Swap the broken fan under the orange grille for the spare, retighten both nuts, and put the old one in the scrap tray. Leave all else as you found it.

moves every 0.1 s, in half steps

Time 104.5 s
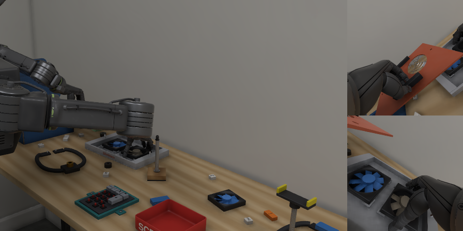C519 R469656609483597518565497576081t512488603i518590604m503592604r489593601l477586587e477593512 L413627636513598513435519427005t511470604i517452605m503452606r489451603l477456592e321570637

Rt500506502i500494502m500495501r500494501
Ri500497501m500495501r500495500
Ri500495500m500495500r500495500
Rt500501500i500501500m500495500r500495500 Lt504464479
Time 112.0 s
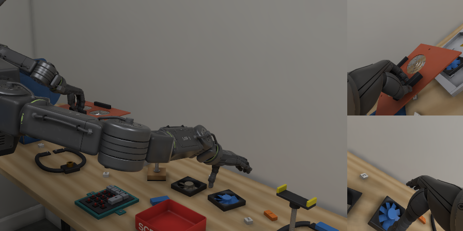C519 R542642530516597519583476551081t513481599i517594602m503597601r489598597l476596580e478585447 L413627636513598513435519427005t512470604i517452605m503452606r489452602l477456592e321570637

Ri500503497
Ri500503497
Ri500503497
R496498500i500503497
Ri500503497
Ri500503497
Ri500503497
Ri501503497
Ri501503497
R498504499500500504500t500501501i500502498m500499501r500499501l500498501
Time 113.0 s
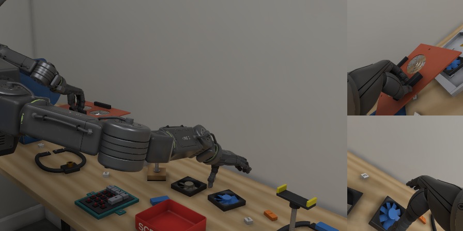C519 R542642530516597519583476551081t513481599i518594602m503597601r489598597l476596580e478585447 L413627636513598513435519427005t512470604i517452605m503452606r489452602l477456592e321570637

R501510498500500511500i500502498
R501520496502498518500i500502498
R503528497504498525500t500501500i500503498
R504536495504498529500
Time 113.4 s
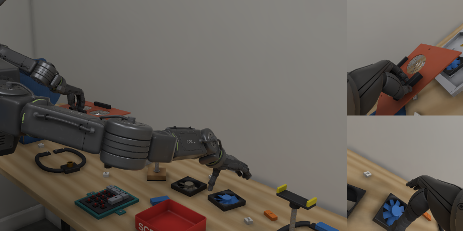C519 R542646530505598521584485551081t513483600i517593603m503597601r489597598l476594581e478585449 L413627636513598513435519427005t512470604i517452605m503452606r489452602l477456592e321570637

R506540496505498532500
R503542497505498527500
R501542496504498518500
R499542497
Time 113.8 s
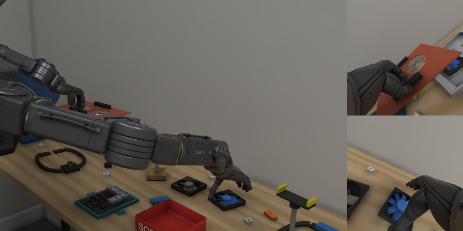C519 R543652529491597523585496552081t513483599i517593603m503597602r489597598l476594581e480586453 L413627636513598513435519427005t513470604i517452605m503452606r489452602l477456592e321570637

R499538497500500504500
R498528499
R498514499 Lt502465480
hold
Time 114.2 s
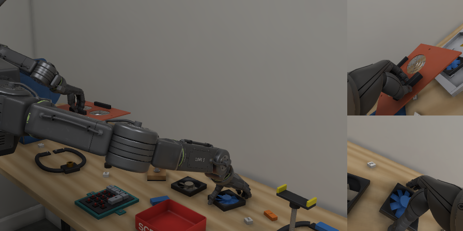C519 R543658529489597523585497552081t513483599i517593603m503597602r489597598l476594581e480589455 L413627636513598513435519427005t512470604i517452605m503452606r489452602l477456592e321570637

hold
hold
Rt500505503i500492503m500495503r500496503l500495504
hold
Rm500495503r500495503l500495504
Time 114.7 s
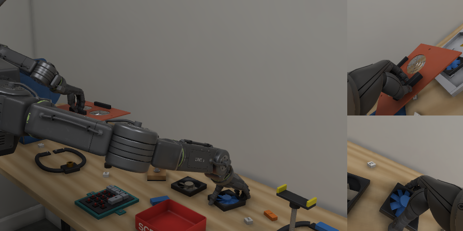C519 R543658529489597523585497552081t513486602i517586605m503592604r489594601l476590584e480589455 L413627636513598513435519427005t512470604i517452605m503452606r489452602l477456592e321570637

Rt500505502i501496500m500494501r500494502l500496503
Rt500505502i500498500m500494501r500494501
Rr500495501l501497502
R498500499t500499500i500504499m500494501r500495500l501497502
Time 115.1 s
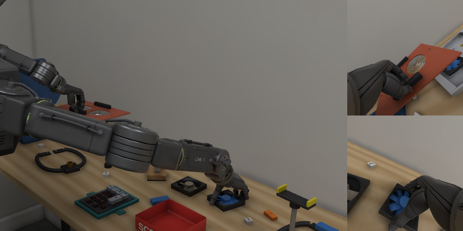C519 R543658529489597523585497552081t512488603i517583606m503587605r489587602l476586587e480589455 L413627636513598513435519427005t512470604i517452605m503452606r489452602l477456592e321570637

Rm500495500r500495500l500496502
Ri500504499m500495500r500495500
Rm500495500r500495500l500498501
Rm500495500r500495500
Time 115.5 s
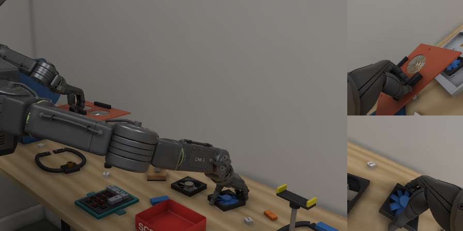C519 R543658529489597523585497552081t512487602i517587605m503582605r489581602l476582589e480589455 L413627636513598513435519427005t512470604i517452605m503452606r489452602l477456592e321570637

Rm500495500r500495500l500499501
Rm500495500r500494500l500498501
Rm500494500r500494500l500497501
Rr500499500l500496502
Rt500504501m500500501r500499501l500499500
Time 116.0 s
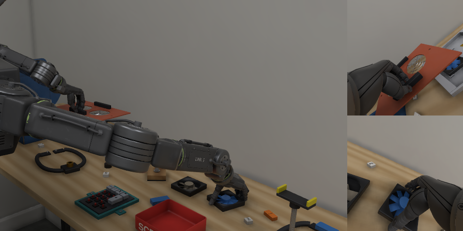C519 R543658529490597523585497552081t513486602i517587605m503579605r489578602l477579590e480589455 L413627636513598513435519427005t512470604i517452605m503452606r489452602l477456592e321570637

Rt500511503i500497501m500499500
Rt500516504i500494501m500497500r500498500
Rt499517504i500492502m500495500
Rm500494500r500497500l501498501
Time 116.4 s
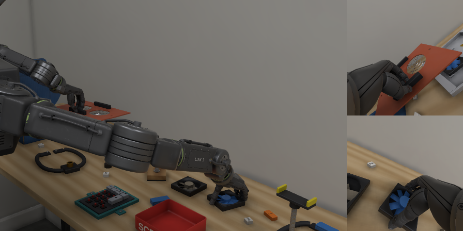C519 R543658529490597523585497552078t514491604i517582606m503580605r489579602l476580590e480589455 L413627636513598513435519427005t512470604i517452605m503452606r489452602l477456592e321570637

Rt498517504i500494501m500490500r500495501l501495502
hold
Rt497517504
hold
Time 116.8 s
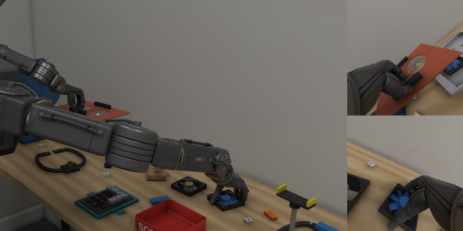C519 R543657529489597523585497552078t514489603i517580606m503579605r489579602l477578590e480589455 L413627636513598513435519427005t512470604i517452605m503452606r489452602l477456592e321570637

Rt496519504r501497500
hold
R498488499
R498466499
R495432502e499470487
R488402508e499458485
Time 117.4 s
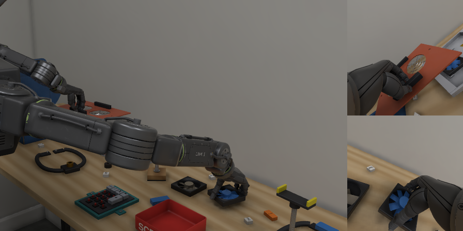C519 R543651529489597523585497552078t513489603i517580606m503579605r490579602l477578591e480587454 L413627636513598513435519427005t512470604i517452605m503452606r489452602l477456592e321570637

R477384521501498498500
R467378532500496500500
R455382545500492500500
R447390555500492500500
